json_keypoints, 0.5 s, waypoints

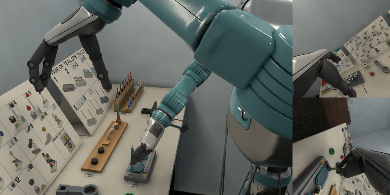R 443 48 831, 59 0 -81, 18 97 13, 0, tips 14 43 124, 16 55 125, 7 45 63. L 529 294 1178, 0 0 -100, -100 0 0, 96, tips 15 12 123, 21 -106 124, 4 -106 125. Base. Camera 383 766 1361, 3 -91 -41, -100 -4 1
{"right": {"points": [372.5, 48.2, 927.5, 441.4, 37.9, 829.3, 445.1, 57.4, 831.9], "thumb": [13.6, 42.8, 123.7], "index": [16.4, 55.3, 125.5], "middle": [6.7, 44.9, 62.8]}, "left": {"points": [528.6, 294.2, 1297.6, 470.7, 294.2, 1177.6, 586.7, 294.3, 1177.7], "thumb": [15.2, 12.0, 123.1], "index": [21.2, -105.7, 124.2], "middle": [4.1, -106.2, 125.3]}, "base": [0.0, 0.0, 0.000]}

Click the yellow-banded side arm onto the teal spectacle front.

{"right": {"points": [372.4, 46.2, 926.4, 440.3, 34.5, 827.7, 444.1, 54.0, 830.0], "thumb": [17.0, 55.2, 119.0], "index": [18.8, 41.6, 120.1], "middle": [6.6, 44.8, 62.6]}, "left": {"points": [529.5, 294.1, 1297.4, 471.5, 294.1, 1177.4, 587.5, 294.2, 1177.4]}, "base": [0.1, 0.0, 0.000]}
